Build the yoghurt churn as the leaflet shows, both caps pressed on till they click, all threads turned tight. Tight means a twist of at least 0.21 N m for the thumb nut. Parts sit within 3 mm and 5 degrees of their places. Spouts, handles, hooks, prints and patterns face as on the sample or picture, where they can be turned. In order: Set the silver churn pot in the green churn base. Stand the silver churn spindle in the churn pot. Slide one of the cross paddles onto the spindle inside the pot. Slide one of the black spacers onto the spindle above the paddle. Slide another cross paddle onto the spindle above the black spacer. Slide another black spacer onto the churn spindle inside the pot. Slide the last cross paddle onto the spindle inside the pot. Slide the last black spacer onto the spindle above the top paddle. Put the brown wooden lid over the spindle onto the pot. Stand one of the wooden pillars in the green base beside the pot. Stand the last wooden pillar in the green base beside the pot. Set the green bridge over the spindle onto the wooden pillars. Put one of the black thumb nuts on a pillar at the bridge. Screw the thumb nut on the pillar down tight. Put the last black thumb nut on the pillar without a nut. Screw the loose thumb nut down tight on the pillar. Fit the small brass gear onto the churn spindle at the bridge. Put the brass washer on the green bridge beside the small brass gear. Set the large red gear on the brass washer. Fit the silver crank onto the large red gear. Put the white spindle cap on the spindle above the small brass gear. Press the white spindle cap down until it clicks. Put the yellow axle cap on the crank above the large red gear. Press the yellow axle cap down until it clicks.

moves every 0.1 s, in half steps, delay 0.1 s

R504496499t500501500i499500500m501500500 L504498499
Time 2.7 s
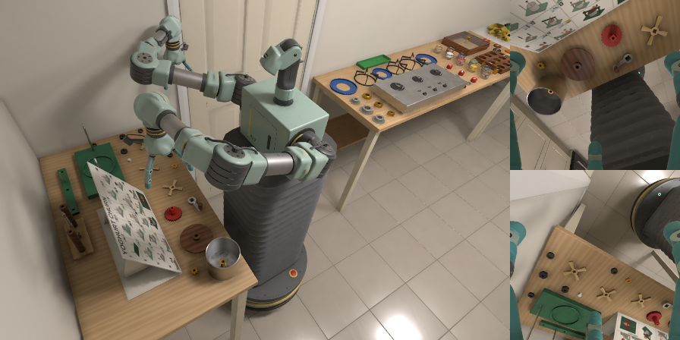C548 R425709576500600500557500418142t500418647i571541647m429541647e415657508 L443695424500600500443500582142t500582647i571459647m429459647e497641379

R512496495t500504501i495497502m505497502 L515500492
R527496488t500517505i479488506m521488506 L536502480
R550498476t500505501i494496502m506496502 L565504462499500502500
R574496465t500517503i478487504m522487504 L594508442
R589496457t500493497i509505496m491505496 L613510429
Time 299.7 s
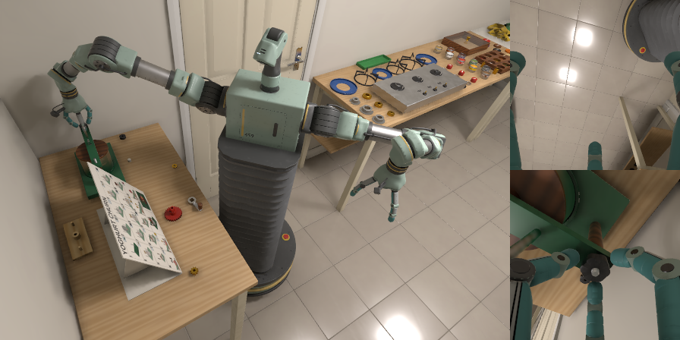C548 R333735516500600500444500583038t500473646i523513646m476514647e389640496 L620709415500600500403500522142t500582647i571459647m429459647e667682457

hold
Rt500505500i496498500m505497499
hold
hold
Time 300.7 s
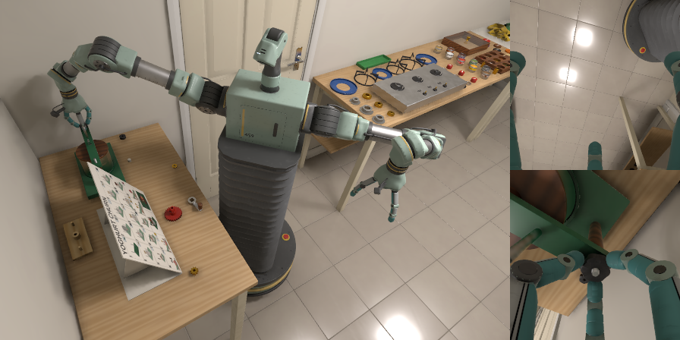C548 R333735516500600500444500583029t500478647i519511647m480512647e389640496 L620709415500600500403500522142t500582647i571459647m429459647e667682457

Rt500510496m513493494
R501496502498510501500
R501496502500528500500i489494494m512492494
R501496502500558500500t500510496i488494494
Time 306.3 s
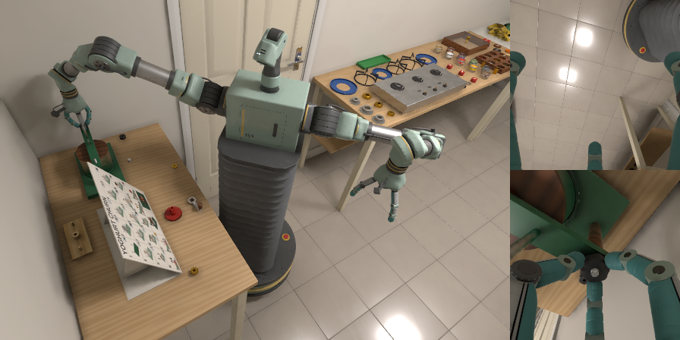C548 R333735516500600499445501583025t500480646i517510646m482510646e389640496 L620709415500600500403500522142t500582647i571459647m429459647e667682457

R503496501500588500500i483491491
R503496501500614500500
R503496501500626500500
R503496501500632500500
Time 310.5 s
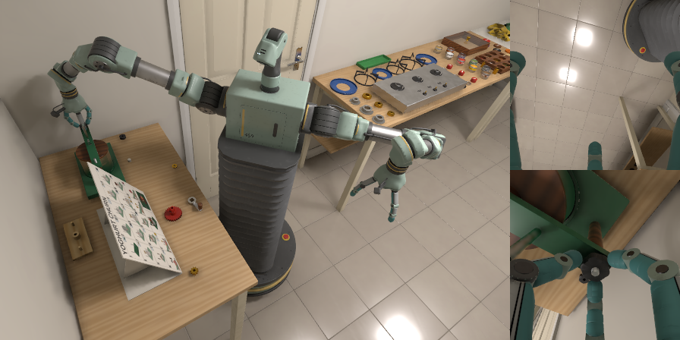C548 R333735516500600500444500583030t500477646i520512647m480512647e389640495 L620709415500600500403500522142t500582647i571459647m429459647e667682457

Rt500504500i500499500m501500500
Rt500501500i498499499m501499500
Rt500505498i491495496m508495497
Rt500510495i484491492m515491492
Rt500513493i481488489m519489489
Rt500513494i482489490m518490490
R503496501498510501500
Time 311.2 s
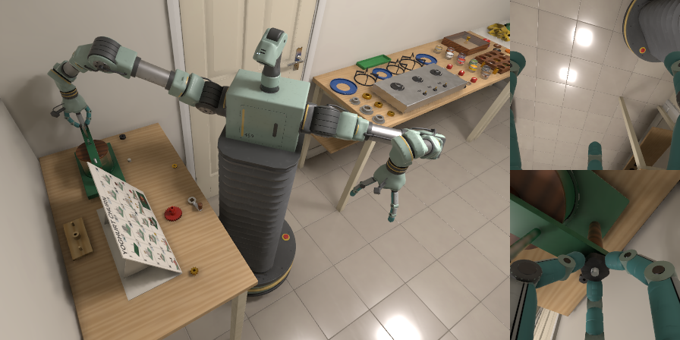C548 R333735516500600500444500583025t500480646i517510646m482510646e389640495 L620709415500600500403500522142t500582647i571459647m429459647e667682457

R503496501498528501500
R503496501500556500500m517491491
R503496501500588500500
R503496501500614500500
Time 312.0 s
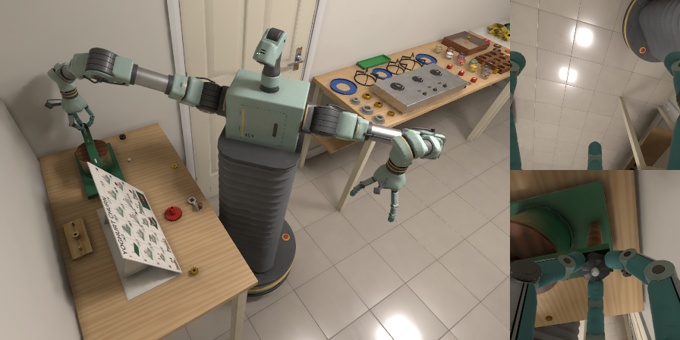C548 R333735516500600500529500596025t500480646i518509646m483511646e388644487 L620709415500600500403500522142t500582647i571459647m429459647e667682457

R503496501500632500500
R503496501500610500500
R503496501501570502500
hold
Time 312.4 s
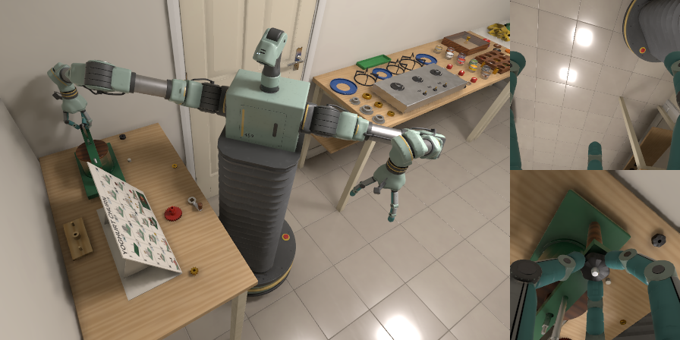C548 R333735516500600500583500555025t500480646i518510646m482510646e387650480 L620709415500600500403500522142t500582647i571459647m429459647e667682457

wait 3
Rt500506497i490496496m508495496
Rt500499500i499500500m501500500
Rt500498500i501501500m499501500
Rt500497500i502501500m498501500
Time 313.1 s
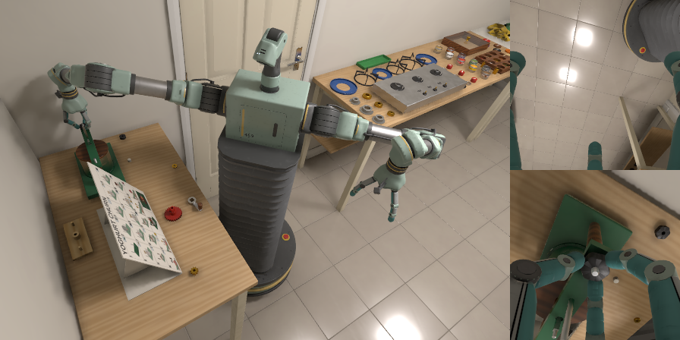C548 R333735516500600501587500549026t500479646i519510647m482511646e387652479 L620709415500600500403500522142t500582647i571459647m429459647e667682457

R501498502t500497500i503502500m497502500
Rt500497500m497501500
Rt500499500i502501499
Rt500499500i502501499m498501500
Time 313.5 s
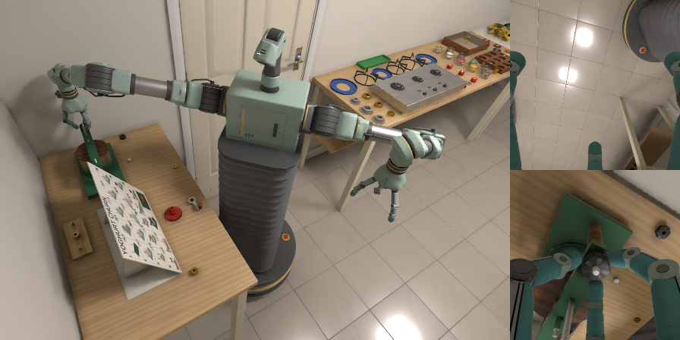C548 R333735516500600501587500549033t500475646i522512647m479513646e387652479 L620709415500600500403500522142t500582647i571459647m429459647e667682457

R502498503498490501500t500499500
R502496503498472501500i501501500
R502496503500444500500m499500500
R503496501500412500500m499500500
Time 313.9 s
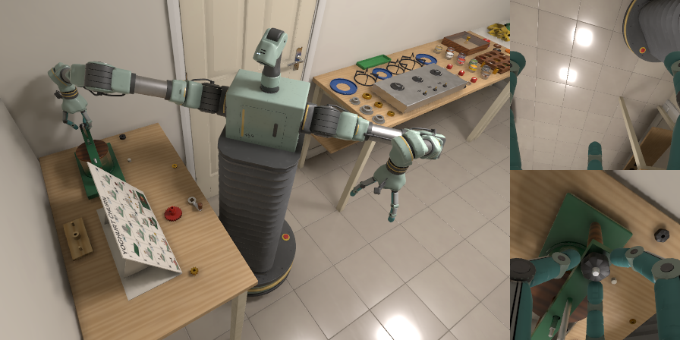C548 R332735516499600500583500556037t500474646i524513646m478513646e387651479 L620709415500600500403500522142t500582647i571459647m429459647e667682457

R503498501500386500500
R503498501500372500500
R501498502500368500500
R501496502500368500500
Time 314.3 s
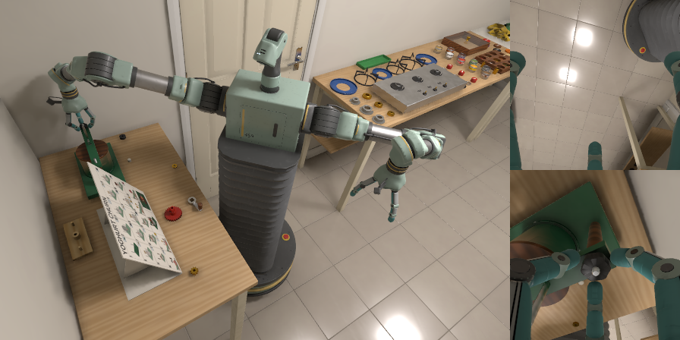C548 R333735516500600500536500593037t500474646i524513646m477513646e388646484 L620709415500600500403500522142t500582647i571459647m429459647e667682457

R501496502500368500500
R501496502500368500500e505478541
R501498502500390500500
R501498502500430500500
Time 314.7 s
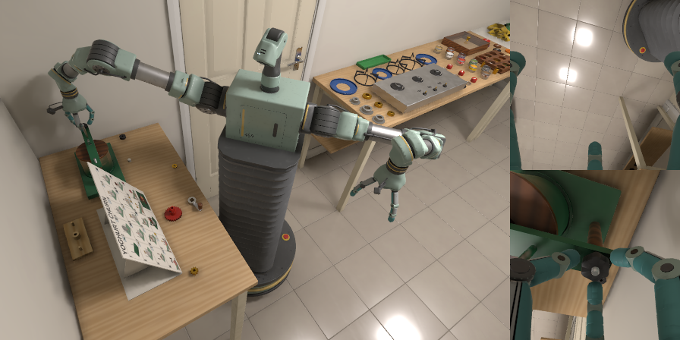C548 R333735516500600500463500593037t500474646i524513646m477513646e389641492 L620709415500600500403500522142t500582647i571459647m429459647e667682457

hold
hold
hold
hold
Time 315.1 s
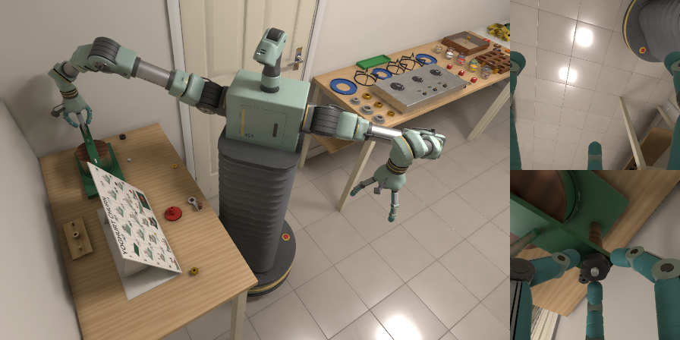C548 R333735516500600500444500583037t500474646i524513646m477513646e389640495 L620709415500600500403500522142t500582647i571459647m429459647e667682457

Rt500504500i496498500m504498500
hold
Ri496498500m504498500
Rt500504500i496498500m504498500
Ri496498500m504498500
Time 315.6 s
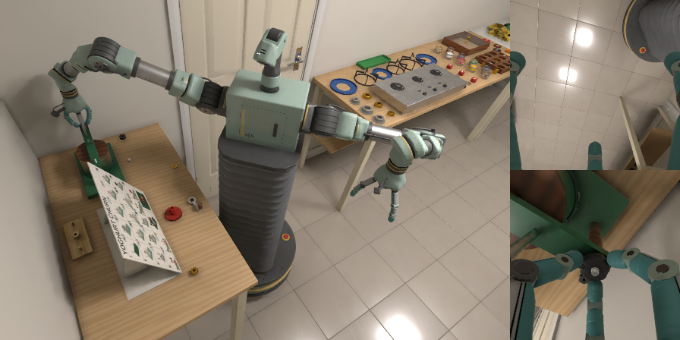C548 R333735516500600500444500583029t500478646i520511646m480511647e389640495 L620709415500600500403500522142t500582647i571459647m429459647e667682457

Rt500499500i498499500m499500500
Rt500504498i494497497m507496497
Rt500509496i487493493m513492493
hold
Ri489494494m512493494
R503496501500510500500i489494495
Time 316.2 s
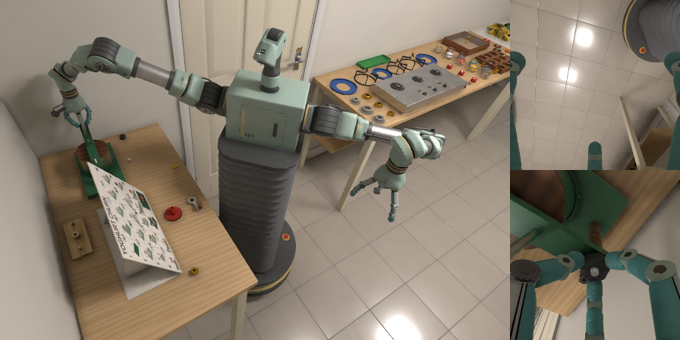C548 R332735516500600500444500583026t500479646i518510646m481510646e389640495 L620709415500600500403500522142t500582647i571459647m429459647e667682457

R503496501500528500500
R503496501500558500500
R503496501500590500500
R503496501500614500500
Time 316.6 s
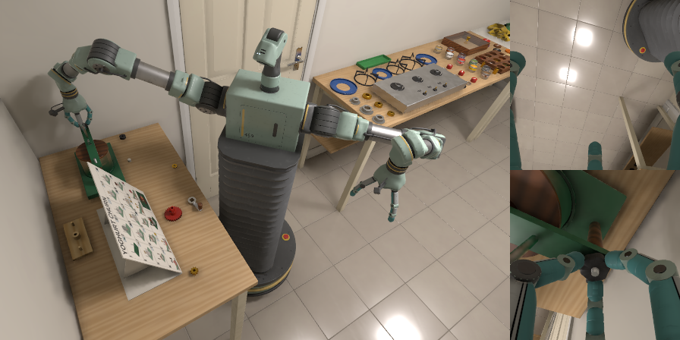C548 R333735516500600500460500592026t500479646i518510646m482511646e389641493 L620709415500600500403500522142t500582647i571459647m429459647e667682457

R503496501500626500500
R503496501500630500500
R503496501500632500500t500509496i487494494m512492494
R503496501500632500500t500508497i488495495m510492495
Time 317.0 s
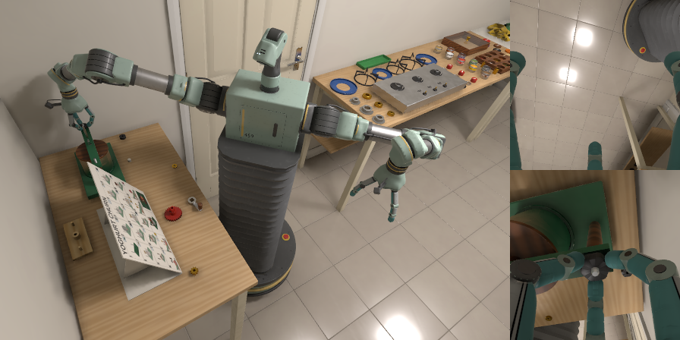C548 R333735516500600500528500596026t500479646i519510646m482511646e388645486 L620709415500600500403500522142t500582647i571459647m429459647e667682457

R503496501500632500500t500509496i487494494m511491494
R501496502501610502500
R503496501501570502500t500508497i488495495m510492495
hold
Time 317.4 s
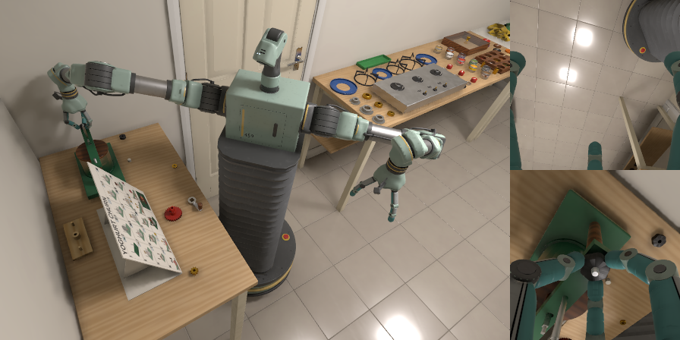C548 R333735516500600500583500555026t500479646i519510646m482511646e387651480 L620709415500600500403500522142t500582647i571459647m429459647e667682457

hold
hold
hold
hold
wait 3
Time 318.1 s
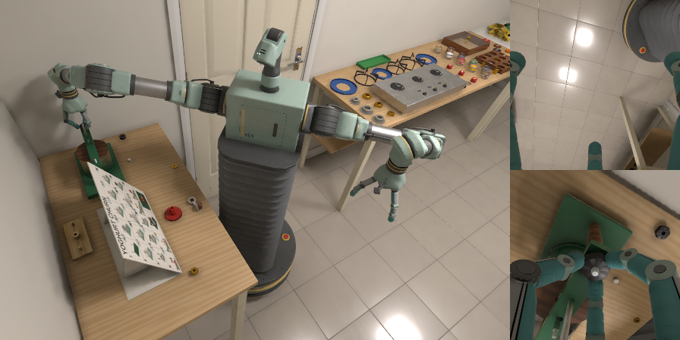C548 R333735516500600501587500549026t500479646i519510646m482511646e387652478 L620709415500600500403500522142t500582647i571459647m429459647e667682457

R502496499t500504498i493497497m505496497
Rt500500499i499500500m501500500
Rt500498500i501501500m499501500
Rt500497500i502501500m498501500
R503496501t500496501i503502500m497501500
Rt500498500m497501500
Rt500499500
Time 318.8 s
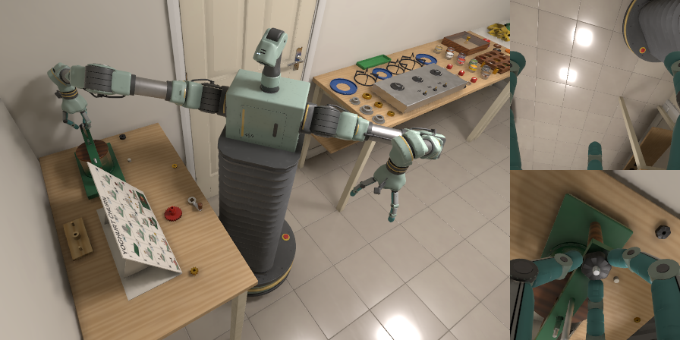C548 R333735516500600501587500549032t500476646i522511647m481512646e387652478 L620709415500600500403500522142t500582647i571459647m429459647e667682457

Rm498501500
R502498503500492500500t500499500
R502498503500474500500i500501500m498500500
R502498503500444500500t500498501m499500500
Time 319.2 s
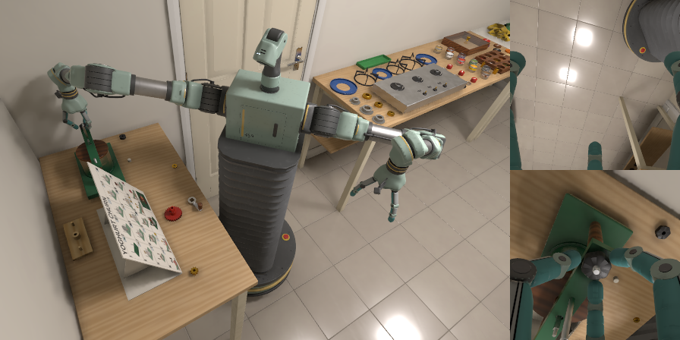C548 R333735516500600501586500551036t500475646i523512647m478513646e387652478 L620709415500600500403500522142t500582647i571459647m429459647e667682457

R501496502500410500500
R501496502500386500500
R501496502499372498500
R502498503500368500500
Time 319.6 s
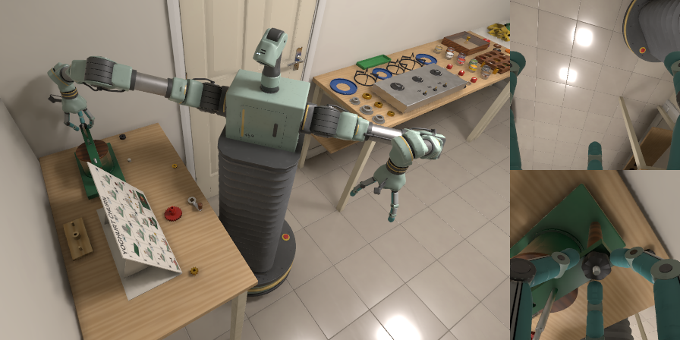C548 R333735516500600500553500585037t500473647i523513647m477513646e388648482 L620709415500600500403500522142t500582647i571459647m429459647e667682457

R502498503500368500500
R501498502500368500500
R501496502500368500500
R501496502500390500500
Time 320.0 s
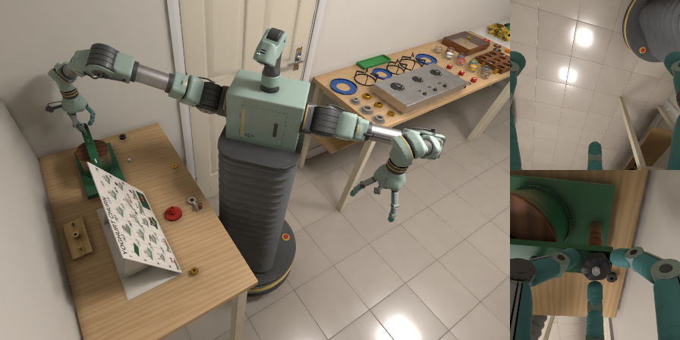C548 R333735516500600500481500598038t500473647i523513647m477513646e389642489 L620709415500600500403500522142t500582647i571459647m429459647e667682457

R501496502500430500500
hold
hold
hold
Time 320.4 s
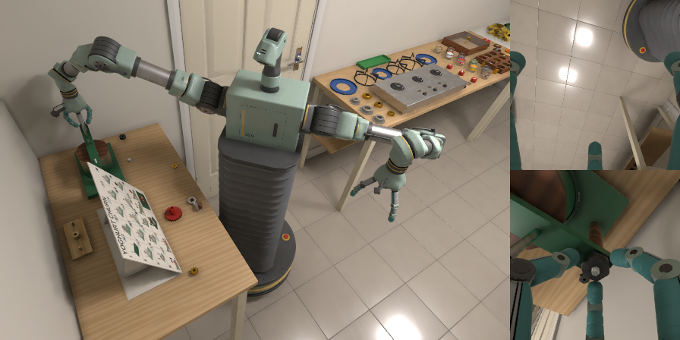C548 R333735516500600500444500583038t500473647i523513647m477513646e389640495 L620709415500600500403500522142t500582647i571459647m429459647e667682457

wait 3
R502498503
hold
hold
R501498502t500506500i495497500m504498500
hold
Rt500506500m504498500
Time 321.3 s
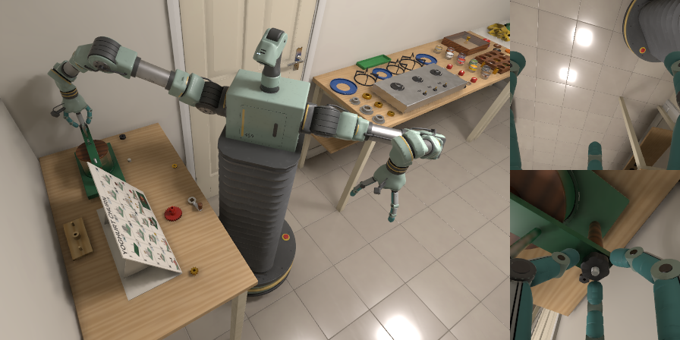C548 R333735516500600500444500583036t500474647i523513647m477513646e389640495 L620709415500600500403500522142t500582647i571459647m429459647e667682457

Rt500506500i495497500m504498500
Rt500503499i496498499m503498499
Rt500508496i490494495m509494496
Rt500513493i483490490m516491491
Rt500515493i481489489m518490490
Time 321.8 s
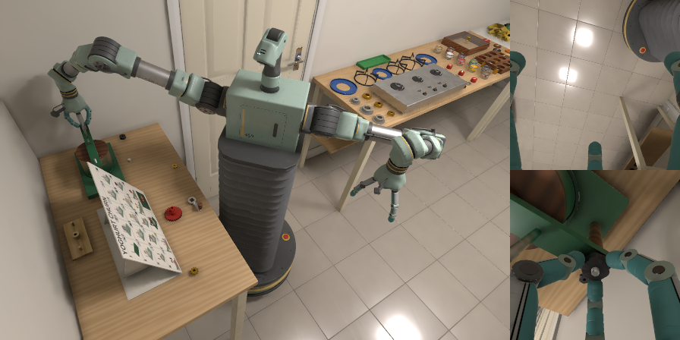C548 R333735516500600500444500583027t500479647i518511647m481511646e389640495 L620709415500600500403500522142t500582647i571459647m429459647e667682457

R502496503498506501500i483490490
R502496503498518501500m517491491
R502496503500538500500
R501496502500562500500t500514494
